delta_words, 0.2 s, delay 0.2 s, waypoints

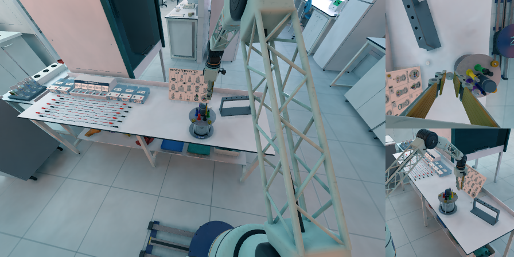R 129 674 873, 0 100 2, -33 2 -94, 25. Base. Camera 945, 0 78 63, 100 0 0

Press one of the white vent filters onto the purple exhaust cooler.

R left 24 up 55 near 70 tipnear 1 close 15 B500500500
